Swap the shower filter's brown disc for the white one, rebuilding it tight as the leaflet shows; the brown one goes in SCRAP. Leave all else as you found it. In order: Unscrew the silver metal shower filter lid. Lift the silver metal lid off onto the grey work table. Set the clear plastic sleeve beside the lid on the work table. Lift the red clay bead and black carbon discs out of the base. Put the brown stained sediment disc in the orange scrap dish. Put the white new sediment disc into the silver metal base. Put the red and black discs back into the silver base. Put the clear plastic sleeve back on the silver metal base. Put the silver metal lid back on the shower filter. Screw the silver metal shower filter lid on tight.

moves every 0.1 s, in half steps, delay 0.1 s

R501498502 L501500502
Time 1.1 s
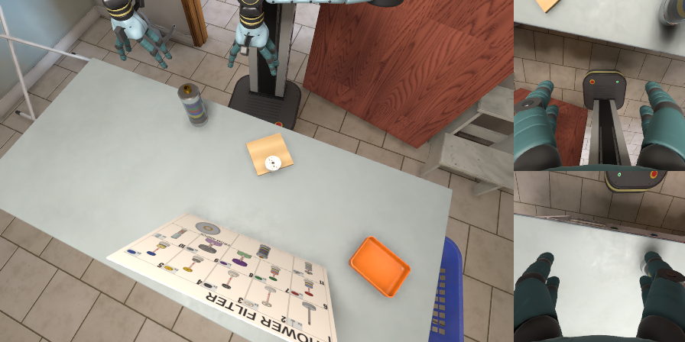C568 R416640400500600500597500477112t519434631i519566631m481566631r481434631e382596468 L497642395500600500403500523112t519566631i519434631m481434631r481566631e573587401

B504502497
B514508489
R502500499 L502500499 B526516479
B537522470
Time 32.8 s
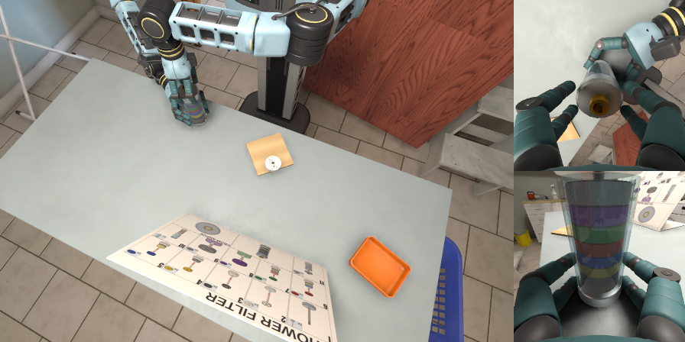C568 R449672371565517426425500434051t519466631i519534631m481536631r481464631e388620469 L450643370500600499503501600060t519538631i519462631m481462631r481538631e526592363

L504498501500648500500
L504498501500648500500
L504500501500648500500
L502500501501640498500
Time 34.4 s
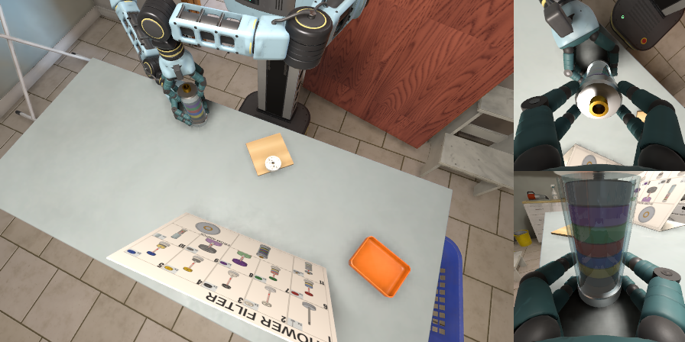C568 R449672371566517426425500434051t519466631i519534631m481536631r481464631e388620469 L450643371500600500593500536046t519530631i519468632m481467632r481531632e526594363

L502498501500354500500t500484494i500529490m500529490r500473490
L504498501499352502500t500483495i500527491m500528491r500473491e502486501
L504496501498350501500
L504496501500350500500
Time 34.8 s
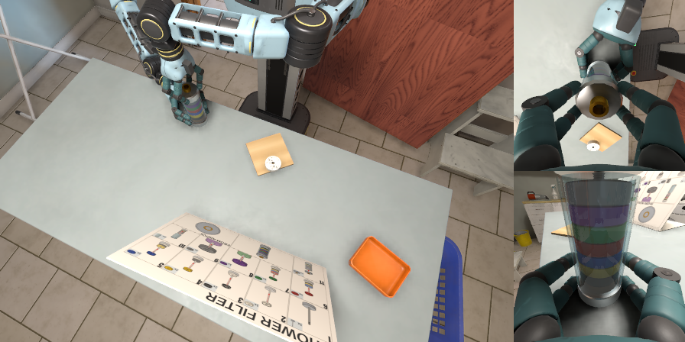C568 R449672371566517426425500433051t519466631i519534631m481536631r481464631e388620469 L450644370500600500542500591044t519529630i519470631m481469631r481530631e526593363

L504496501500350500500
L504496501500350500500
L504496501499350502500
L504496501498350501500
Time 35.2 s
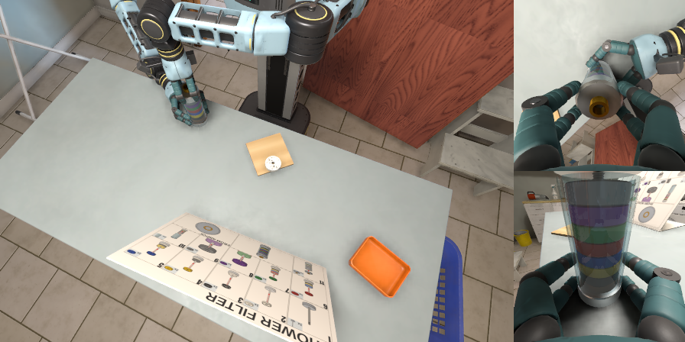C568 R449672371566517426425500433051t519466631i519534631m481536631r481464631e388620469 L450643370501600500462500593043t519529630i519470631m481469631r481530631e526591364

L504496501498352499500
L504496501500352500500
L504496501500350500500
L504496501500350500500
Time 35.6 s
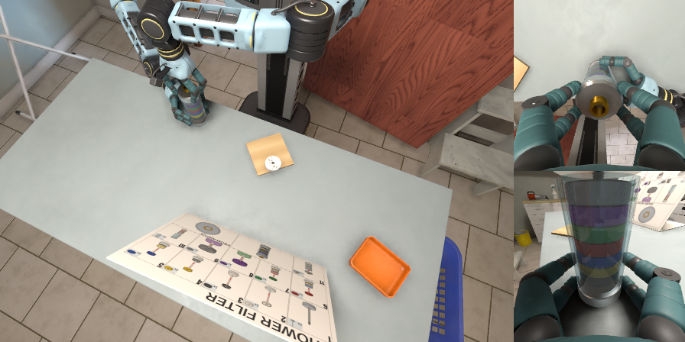C568 R449672371566517426425500433051t519466631i519534631m481536631r481464631e388620469 L450643370500600500407500537043t519529630i519470631m481469631r481530631e526590364

L504496501498350499500
L504496501498350499500
L503496503498350499500
L503496503500350500500
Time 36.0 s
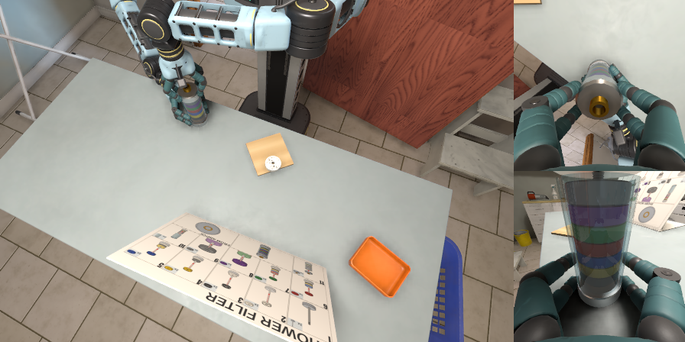C568 R449672371566517426425500433051t519466631i519534631m481536631r481464631e388620469 L450643370500600500409500458043t519529630i519470631m481469631r481530631e527588364

L504496501500350500500
L504496501500352500500
L502494501498352499500e497478510
L501494502498350499500
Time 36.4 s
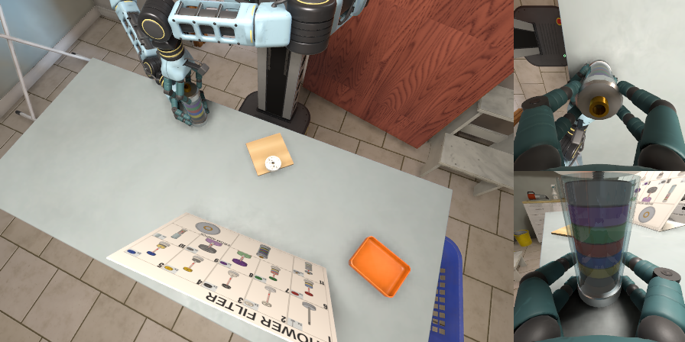C568 R450672371566517426425500433051t519466631i519534631m481536631r481464631e388620469 L450643370500600500468500405043t519529630i519470631m481469631r481530631e527586365

L504492501500350500500
L504492501500350500500
L504490501500350500500
L503490503500358500500
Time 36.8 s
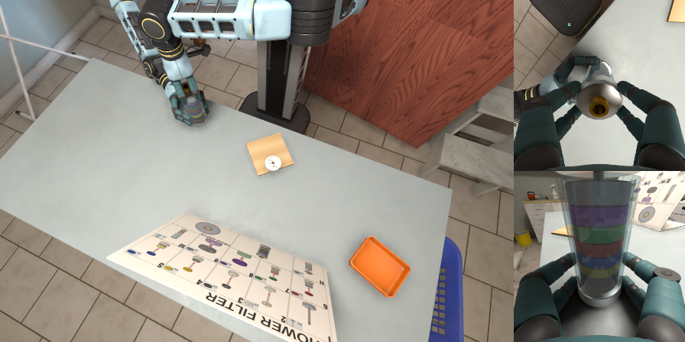C568 R449672371566517426425500433051t519466631i519534631m481536631r481464631e388620469 L450643370500600500547500412044t519529630i519470631m481469631r481530631e527583366

L503490503500396500500
L503490503500440500500
L504492501500474500500
hold
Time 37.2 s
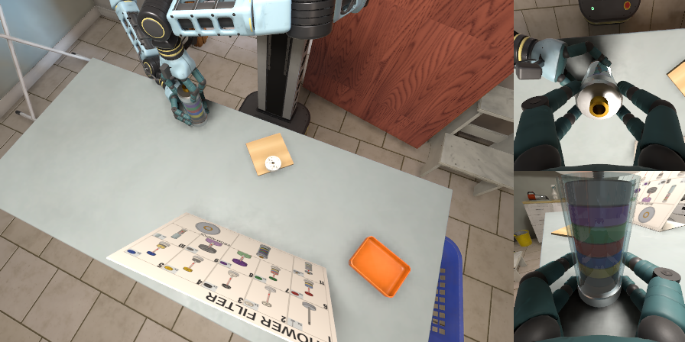C568 R449672371566517426425500433051t519466631i519534631m481536631r481464631e388620469 L450643371500600500590500456044t519529630i519470631m481469631r481530631e526580367

hold
hold
L504494501500504500500t500488497i500520494m500520494r500480494
L503498503500508500500t500496500i500507499m500507499r500493499
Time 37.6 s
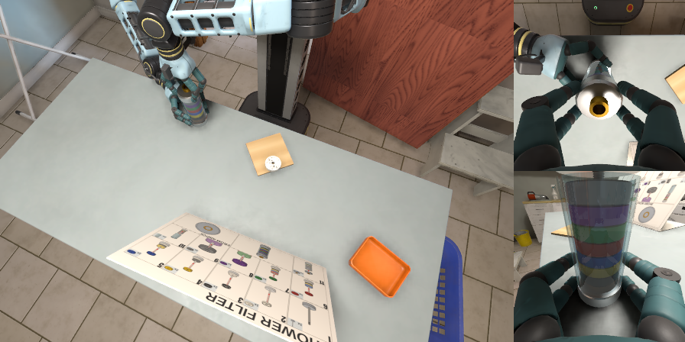C568 R449672371566517426425500433051t519466631i519534631m481536631r481464631e388620469 L450643370500600500591500459044t519529630i519470631m481469631r481530631e526580367

L503498503500522500500t500501500i500499500m500499500r500501500
L503498503500538500500t500503500i500497500m500497500r500503500
L504498501500574500500t500505500i500495500m500495500r500505500
L504498501500606500500t499507500i500494500m500494500r500507500
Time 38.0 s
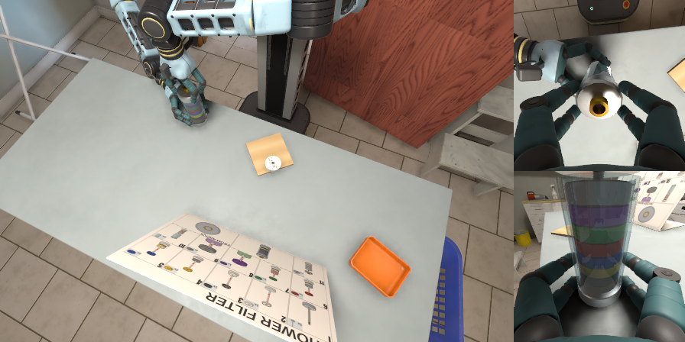C568 R449672371565517426425500434051t519466631i519534631m481536631r481464631e388620469 L450643371500600500585500448049t519532631i519467631m481467631r481533632e526581367

L502498501500630500500m500494499
L502500501500640500500t499503500i500498500m500497500r500503500
L502500501500646500500m500499500
L504500501500648500500m500501500
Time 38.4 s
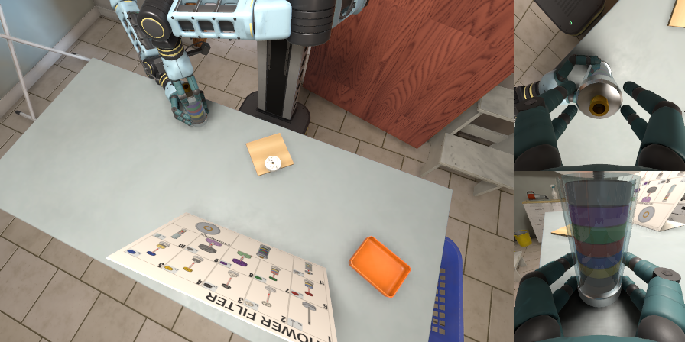C568 R449672371565517426425500434051t519466631i519534631m481536631r481464631e388620469 L450643370500600500533500406059t519538631i519462632m481461631r481538632e527583366

L504500501500648500500
L504498501500648500500
L502498501500646500500
L502498501500648500500
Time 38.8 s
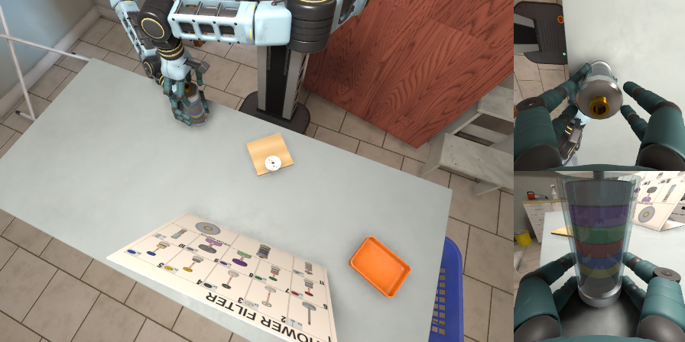C568 R449672371565517426425500434051t519466631i519534631m481536631r481464631e388620469 L450643370500600500455500411059t518538631i519462631m481462631r481538632e527586365

L502500501500648500500
L504500501500648500500
L503500503500648500500
L504498501500646500500
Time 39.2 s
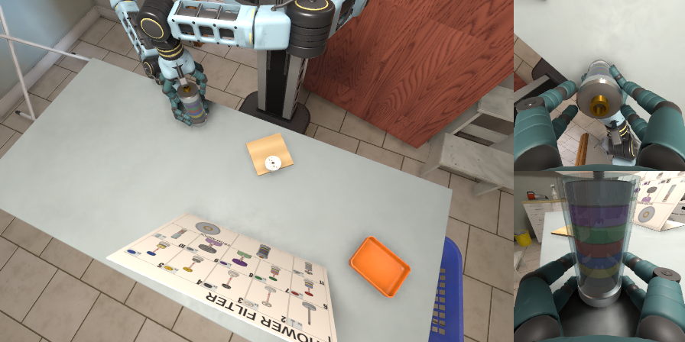C568 R449672371565517426425500434051t519466631i519534631m481536631r481464631e388620469 L450643370501600500404501470059t518538631i519462631m481462631r481538632e526588364

L504498501500648500500
L502498501500648500500
L502500501500648500500
L501498502500648500500
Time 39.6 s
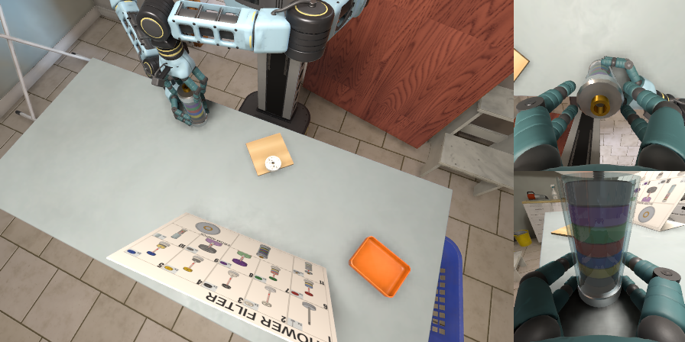C568 R449672371565517426425500434051t519466631i519534631m481536631r481464631e388620469 L450643370501600500412501548059t518538631i519462631m481462631r481538632e526590364

L504498501502648501500
L504498501502648501500
L504500501502646501500
L502500501500646500500
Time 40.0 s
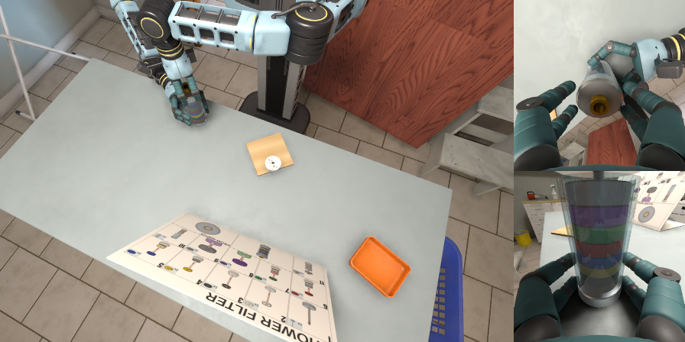C568 R449672371565517426425500434051t519466631i519534631m481536631r481464631e388620469 L450643370501600500474500596059t518538631i519462631m481462631r481538632e526592364

L502498501500648500500
L502498501500648500500
L504500501500648500500
L504500501500648500500
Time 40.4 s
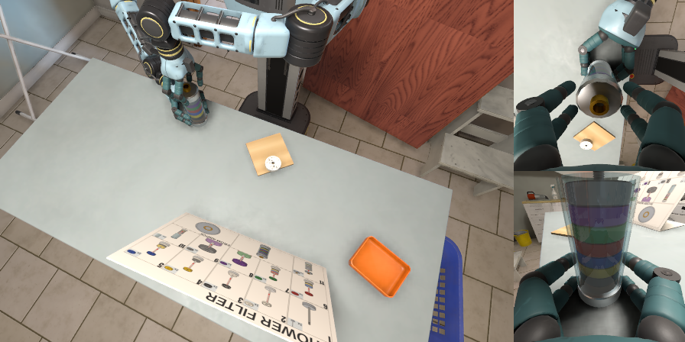C568 R449672371565517426425500434051t519466631i519534631m481536631r481464631e388620469 L450643370500600500551500586059t518538631i519462631m481462631r481538632e526593363

L504500501500648500500
L502498501500640500500
L501498502500602500500
L502498501500560500500
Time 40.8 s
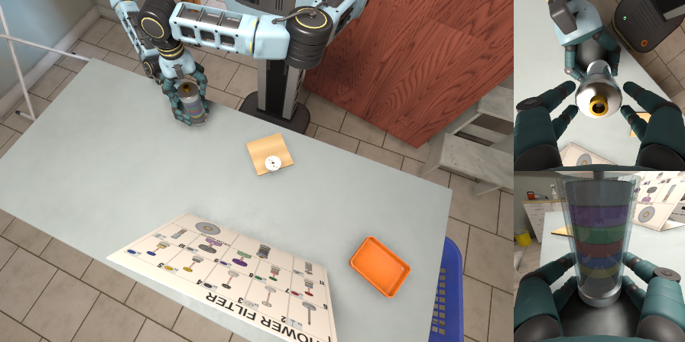C568 R449672371565517426425500434051t519466631i519534631m481536631r481464631e388620469 L450643370500600499597500525059t518538631i519462631m481462631r481538632e526594363

hold
hold
hold
hold
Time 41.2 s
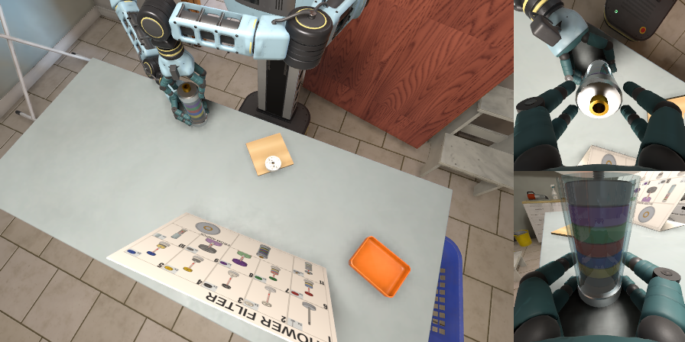C568 R449672371565517426425500434051t519466631i519534631m481536631r481464631e388620469 L450643370500600500600500508059t518538631i519462631m481462631r481538632e526594363

L503500503500488500500t500494500i500506499m500506500r500495499
L503500503500472500500t500488500i500512499m500512500r500488499
L504498501500434500500t500488500i500512500m500512500r500488500
L502498501500398500500t500495500i500508500m500504500r500488500
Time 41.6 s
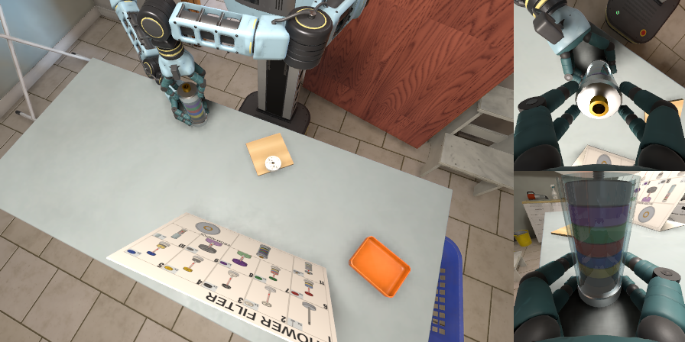C568 R449672371565517426425500434051t519466631i519534631m481536631r481464631e388620469 L450643371500600500599500516048t518532631i519467631m481467631r481533631e526594363

L502498501500370500500i500506499m500507499r500496499
L502498501499358502500t500490497i500517496m500518496r500486496
L504498501499354502500t500483495i500527492m500528492r500476493
L504498501499352502500t500482495i500527492m500528492r500474492
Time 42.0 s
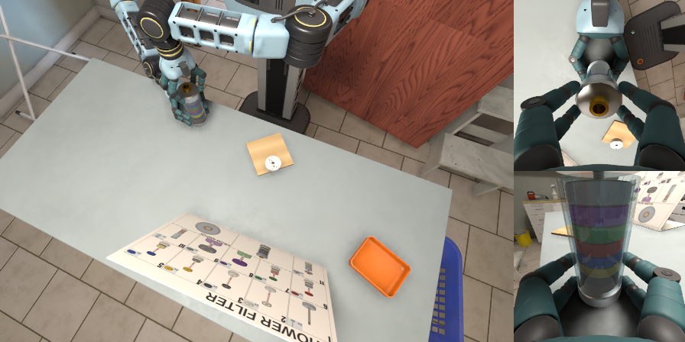C568 R449672371566517426425500433051t519466631i519534631m481536631r481464631e388620469 L450643370500600500567500574046t519531631i519469631m481468631r481531631e526594363

L504498501500350500500e501486502
L504496501500350500500i500526492
L504496501500350500500
L504496501499350502500
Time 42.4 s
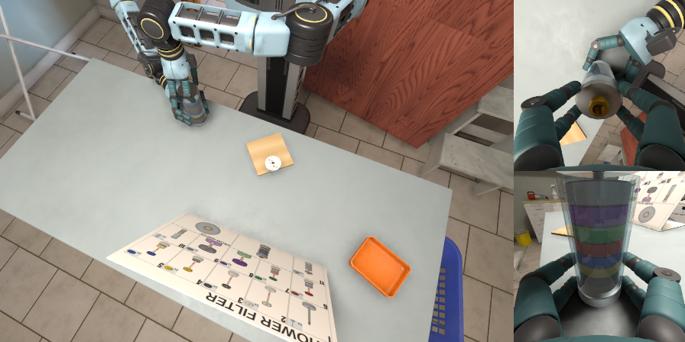C568 R450672371566517426425500433051t519466631i519534631m481536631r481464631e388620469 L450643370501600500493500600044t519530630i519470631m481469631r481530631e526592363

L504496501499350502500
L504496501500350500500
L504496501500350500500
L502496501500350500500
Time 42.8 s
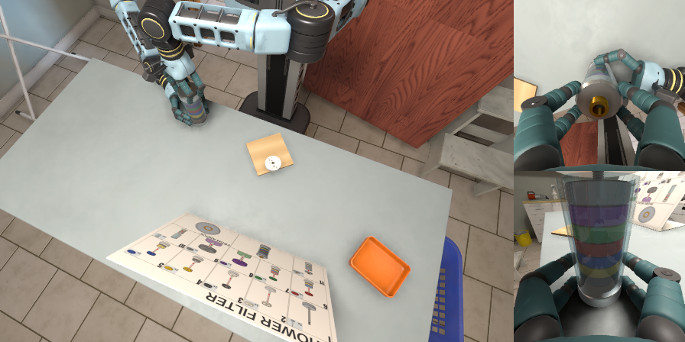C568 R450672371566517426425500434051t519466631i519534631m481536631r481464631e388620469 L450643370500600500416500555044t519530630i519470631m481469631r481530631e527590364

L502498501500350500500
L504498501500352500500
L504498501500352500500
Ri501458482m501456483r501544482 L503498503500352500500
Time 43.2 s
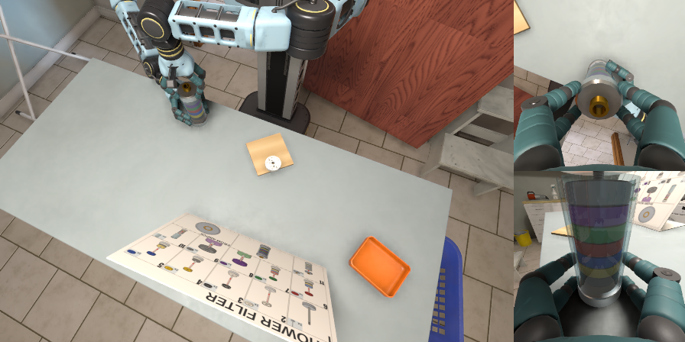C568 R450672371566517426425500434051t519466631i519534631m481536631r481464631e388620469 L450643370500600500401500487044t519530630i519470631m481469631r481530631e527589364

L503498503500350500500
L502498501500350500500
L502498501500350500500
L502498501500350500500
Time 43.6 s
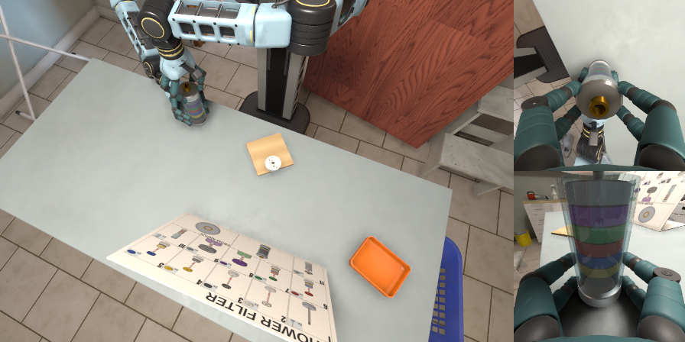C568 R449672371566517426425500434051t519466631i519534631m481536631r481464631e388620469 L450643370500600500441500419044t519530630i519470631m481469631r481530631e527587364

L504496501500350500500
L504496501500350500500
L503494503500350500500e497476510
L502494501500352500500
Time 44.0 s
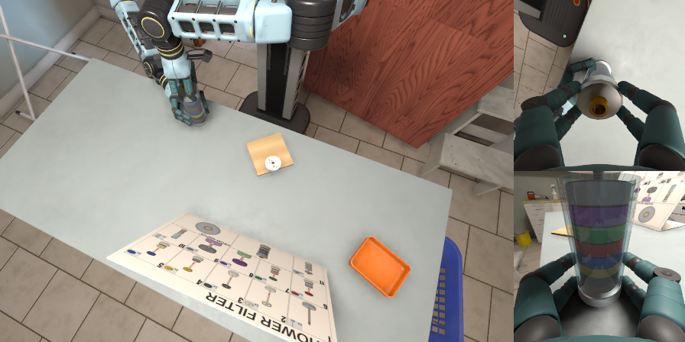C568 R449672371566517426425500434051t519466631i519534631m481536631r481464631e388620469 L450643370500600500518500402044t519530630i519470631m481469631r481530631e527585365

L501494502500352500500
L502494501500358500500
L504496501500396500500
L504496501500438500500
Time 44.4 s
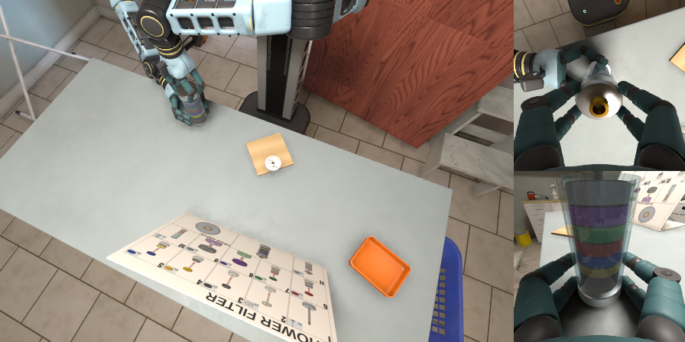C568 R449672371566517426425500434051t519466631i519534631m481536631r481464631e388620469 L450642370500600500583500444044t519530630i519470631m481469631r481530631e526581367

L504498501
hold
hold
hold
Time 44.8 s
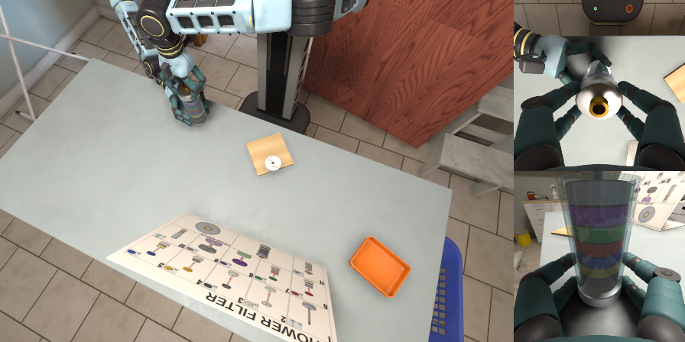C568 R449672371566517426425500434051t519466631i519534631m481536631r481464631e388620469 L450642370501600500592500460044t519530630i519470631m481469631r481530631e526580367

Rt500522495i501467489m501466490r501535489 L502488501499502502500
Rt500507499i500488498m500488498r500512498 L502478501499504502500
Rt500499500i500501500m500501500r500499500 L506470493499510502500
R502498501t500497500i500503500m500503500r500497500 L510470484500518500500
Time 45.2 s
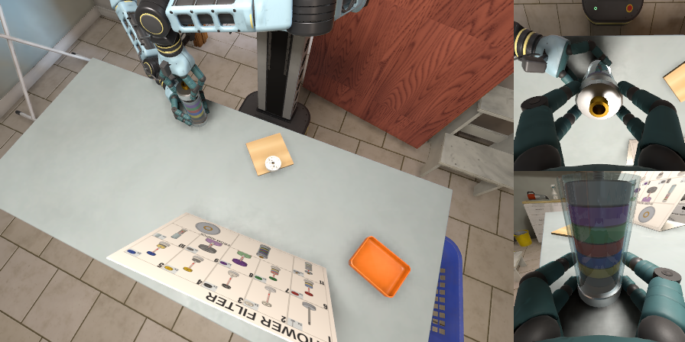C568 R449672371566517426425500434053t519466631i519535631m481536631r481464631e388620469 L450640370500600500591500459044t519530630i519470631m481469631r481530631e527579367

R501492502498500499500t500495500i500505500m500505500r500495500 L513478474500526500500
R501484502497500497500t500489500i500511500m500510500r500490500 L516486469500532500500
R501474502493500494500i500509500 L519494459500538500500
R501466504490500491500t500494500i500506500m500505500r500495500 L523498452500544500500
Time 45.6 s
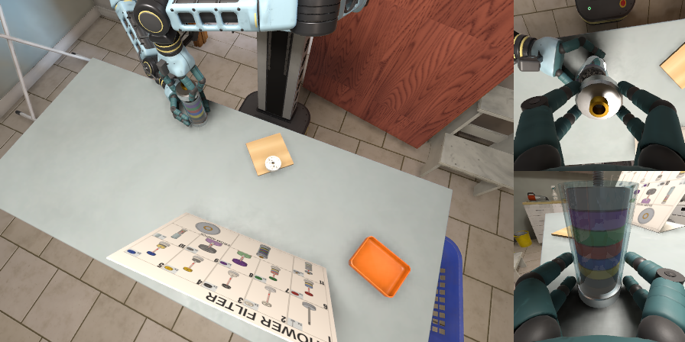C568 R449671371566516426425500434067t519458631i519542631m481543631r481457631e388620470 L452637366500600500584500446044t519530630i519470631m481469631r481530631e528579366

R501466504490502491500m500501500r500499500 L527504445500550500500i501526492m501526492r501475493
R501470502489502493500r500501500 L528508439500552500500i501526492m501526492r501475493
R501480502 L528514439498554499500i501526492m501526492r501475493
R501490502497500497500 L527520443498552499500i501526492m501526492r501475493
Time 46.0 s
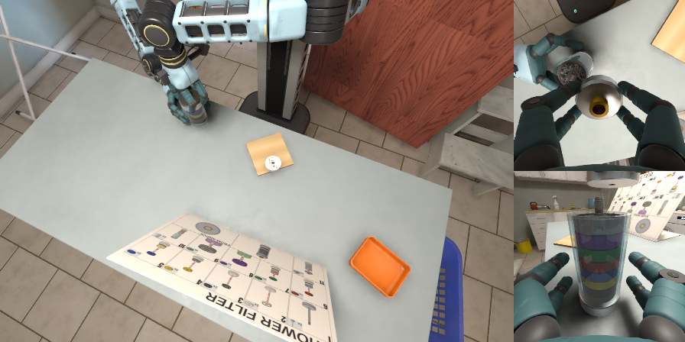C568 R449666371566509425425500434075t519454631i519545631m481546631r481454631e388619471 L455638358500600500567500426044t519530630i519470631m481469631r481530631e532581364

L523528450498552499500i501526492m501526492r501475493
L519538458500552500500i501526492m501526492r501475493
R502498501 L517548467500554500500i501526491m501526491r501475492
L513556473500554500500i501526491m501526491r501475492
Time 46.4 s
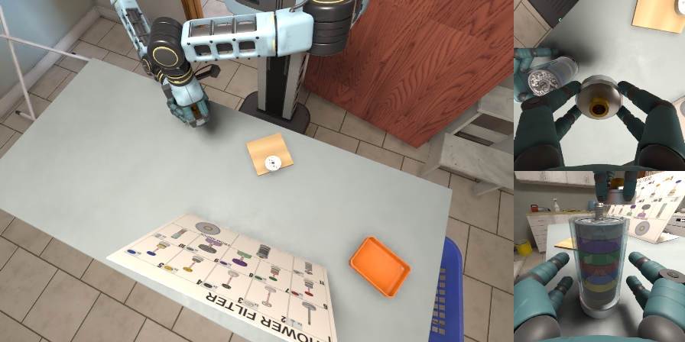C568 R449665372566508425425500434075t519454631i519545631m481546631r481454631e388619472 L458643350500600500543500410044t519530630i519470631m481469631r481530631e534584361

L511562480499554502500i501526492m501526492r501475492
L510568486499554502500t499484496i501526492m501526492r501475492
L509570490499554502500i501526492m501526492r501475492
L506572491498550499500i502526492m502526492r502475492
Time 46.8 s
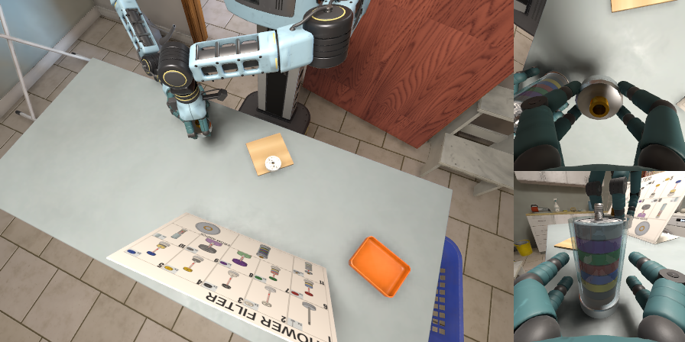C568 R449665371566508425425500434075t519454631i519545631m481546631r481454631e388619472 L460653346500600500515500401044t519530630i519470631m481469631r481530631e535589359

L505576495498538499500i502526492m502526492r502475492
L503580497498526499500i502526492m502526492r502475492
L504580499i502526492m502526492r502475492
L504578499499506502500i502526492m502526492r502475492
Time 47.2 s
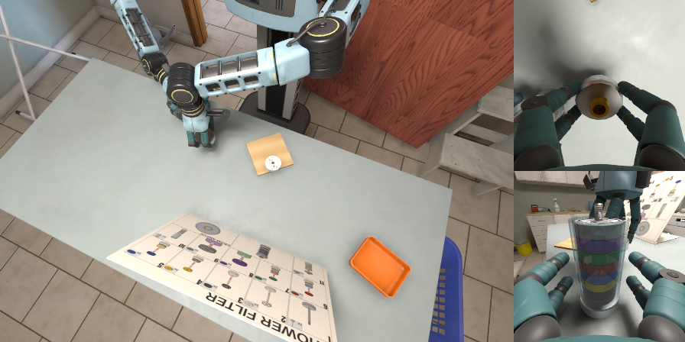C568 R449665371566508425425500434075t519454631i519545631m481546631r481454631e388619472 L460665345500600500494500400044t519530630i519470631m481469631r481530631e535596358

L504562501i502526492m502526492r502475492
L504544501i502526492m502526492r502475492
L501524502i502526492m502526492r502475492
Li502526492m502526492r502475492
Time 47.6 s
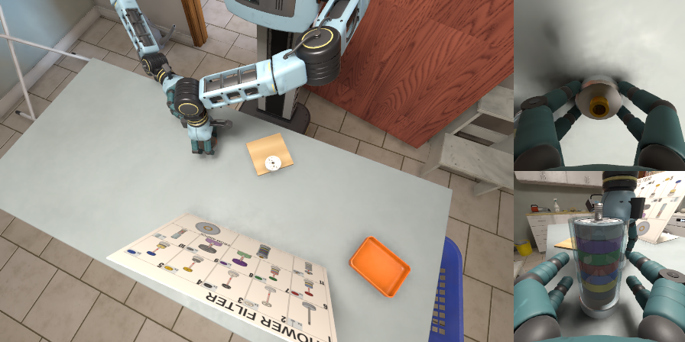C568 R449665371566508425425500434075t519454631i519545631m481546631r481454631e388619472 L460675345500600500493500400044t519530630i519470631m481469631r481530631e534601358

L502502501i502526492m502526492r502475492
Li502526492m502526492r502475492
Li502526492m502526492r502475492
Li502526492m502526492r502475492
Li502526492m502526492r502475492
Li502526492m502526492r502475492
L501500502i502526492m502526492r502475492
L501502502i502526492m502526492r502475492
Li502526492m502526492r502475492
Li502526492m502526492r502475492
Li502526492m502526492r502475492
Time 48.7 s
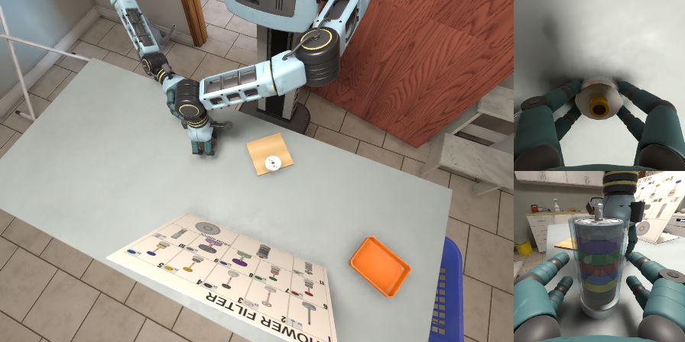C568 R449665371566507425425500434075t519454631i519545631m481546631r481454631e388619472 L460676345500600500493500400044t519530630i519470631m481469631r481530631e534602358

Li502526492m502526492r502475492
Li502526492m502526492r502475492
Li502526492m502526492r502475492
L502498501i502526492m502526492r502475492
Li502526492m502526492r502475492
Li502526492m502526492r502475492
Li502526492m502526492r502475492
Lt499490498i501516496m501516496r501485496
L504500501t500498500i500503500m500503500r500497500
Lt500502500i500498500m500498500r500502500
Lt500503500i500496500m500496500r500503500
Lt500508500i500492500m500493500r500508500
Lt500509500i500491500m500492500r500509500
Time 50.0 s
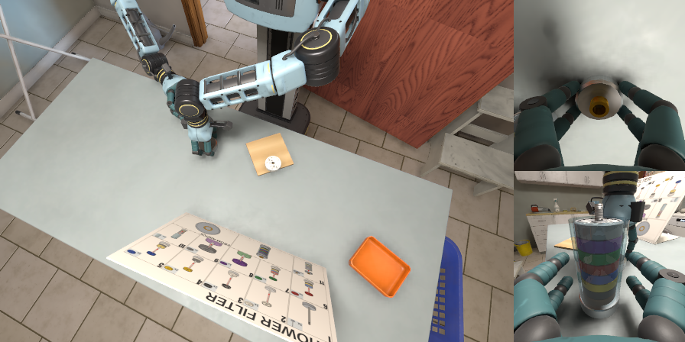C568 R449665371566507425425500434075t519454631i519545631m481546631r481454631e388619472 L460676345500600500493500400049t519532631i519467631m481467631r481533631e534602358

Lt500507500i500493500m500494500r500507500
Lt500502500i500497500m500497500r500503500
L503494503
L504482501
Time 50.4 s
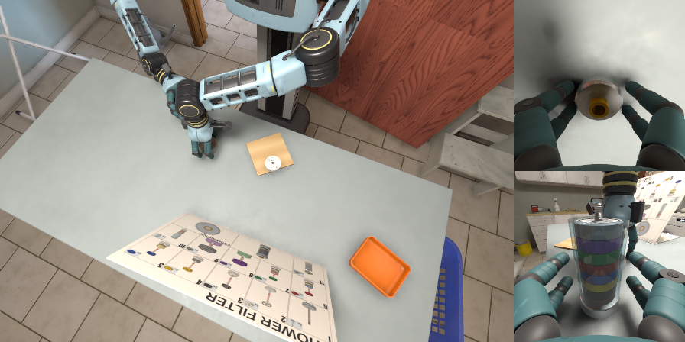C568 R449665371566507425425500434075t519454631i519545631m481546631r481454631e388619472 L460676345500600500493500400064t519540631i519460631m481460631r481540631e534602358

L502464501500502500500
L501444502500506500500
L501430504500514500500
L502424509500528500500
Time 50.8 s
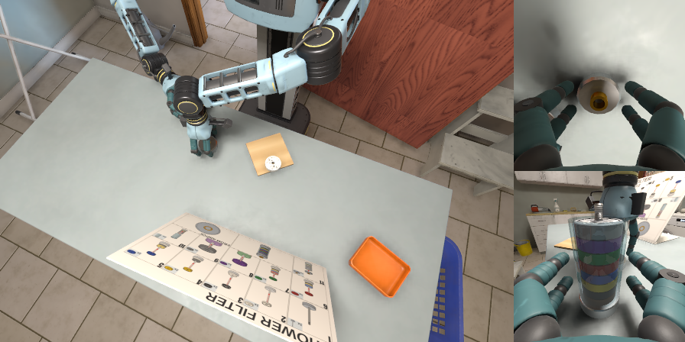C568 R449665371566507425425500434075t519454631i519545631m481546631r481454631e388619472 L460672345499600500492500400064t519540631i519460631m481460631r481540631e534600358

L500424508500540500500
L499426510500548500500
L499428512500552500500
L498432516501552498500
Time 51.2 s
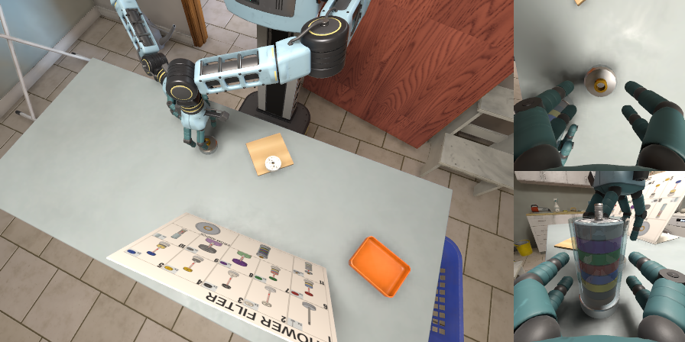C568 R449665371566507425425500434075t519454631i519545631m481546631r481454631e388619472 L460660346499600500474499403064t519540631i519460631m481460631r481540631e535594358

L495436519500552500500
L493442525500552500500
L492448531500552500500
L488456538500552500500
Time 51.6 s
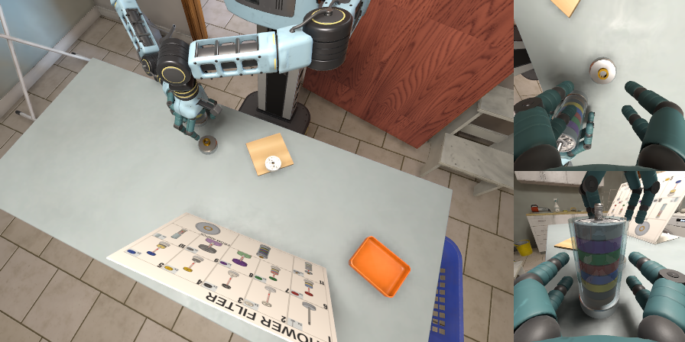C568 R449665371566507425425500434075t519454631i519545631m481546631r481454631e388619472 L459650348499600500448500415064t519540631i519460631m481460631r481540631e535590359

L486462544500552500500
L483468549500552500500
L481476555500552500500
L480480561500552500500
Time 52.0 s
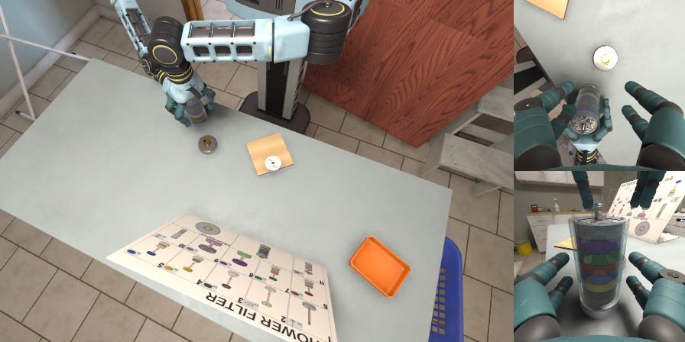C568 R449665371566507425425500434075t519454631i519545631m481546631r481454631e388619472 L456643355499600500426499433064t519540631i519460631m481460631r481540631e533588360

L479484565500552500500
L479488565500552500500
L480496559500548500500
L483510547500536500500
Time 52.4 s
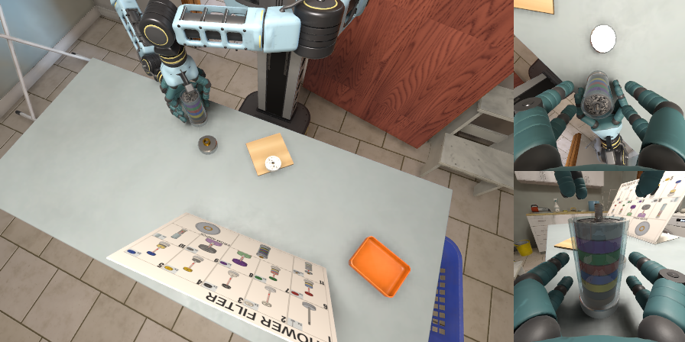C568 R449665371566507425425500434075t519454631i519545631m481546631r481454631e388619472 L453641364500600500410500456064t519540631i519460631m481460631r481540631e530587363

L489530532500522500500
L495548517500512500500
L500558508
L503550503
